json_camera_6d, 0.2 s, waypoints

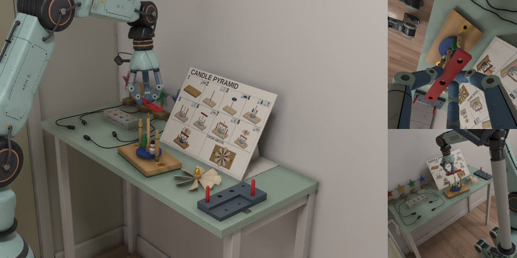R -141 -90 1613, 5 96 27, 81 -20 55, 17, tips 0 -25 146, 10 9 144, -9 8 143. Base. Camera 724, 2 -93 -38
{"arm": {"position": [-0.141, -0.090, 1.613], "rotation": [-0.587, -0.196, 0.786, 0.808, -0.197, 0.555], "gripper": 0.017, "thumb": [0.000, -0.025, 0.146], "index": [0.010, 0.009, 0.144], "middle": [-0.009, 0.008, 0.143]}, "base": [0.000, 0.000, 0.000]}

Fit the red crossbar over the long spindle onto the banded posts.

{"arm": {"position": [-0.139, -0.079, 1.615], "rotation": [-0.558, -0.200, 0.805, 0.828, -0.189, 0.527], "gripper": 0.003, "thumb": [0.000, -0.014, 0.142], "index": [0.005, -0.001, 0.140], "middle": [-0.008, 0.002, 0.141]}, "base": [0.000, 0.000, 0.000]}
